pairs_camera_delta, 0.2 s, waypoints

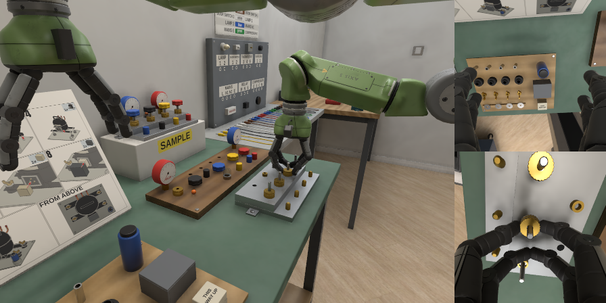R 169 43 719, 0 94 35, -94 -12 32, 18, tips 19 -17 146, 18 17 146, -18 5 142, -18 -5 141. L -214 -16 357, 0 94 35, 59 -29 76, 126, tips 18 74 147, 18 -74 147, -18 -74 147, -18 74 147. Base. Camera 323, 0 -94 -35

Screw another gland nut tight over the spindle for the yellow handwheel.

R: position x=+4 y=+1 z=-2 rotation rx=+0.1 ry=+14.1 rz=+5.2 grip=-15 thumb thumb_x=-1 thumb_y=+26 thumb_z=-13 index index_x=-1 index_y=-38 index_z=-22 middle middle_x=+0 middle_y=-24 middle_z=-15 ring ring_x=+0 ring_y=+23 ring_z=-14 | L: position x=+0 y=+0 z=+0 rotation rx=+0.0 ry=+0.0 rz=+0.1
